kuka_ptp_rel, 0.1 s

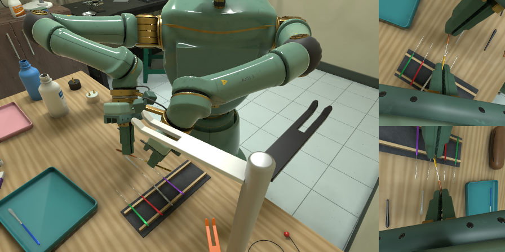R joints 135 59 -113 131 -136 81 -17, 561 -234 87, 54 4 -84, 80 -34 49, 4. L joints 123 -8 -103 57 143 -73 144, 598 -161 88, -2 -44 -90, -91 39 -17, 3. Torso joints 125. Camera 984 -58 534, -76 -3 -65, -4 100 0

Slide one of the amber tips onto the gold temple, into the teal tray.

R: PTP_REL {A1 -0.34, A2 -1.37, A3 0.35, A4 -0.66, A5 -0.03, A6 0.15, A7 0.68}
R: GRIP(0.0)
L: GRIP(0.0)
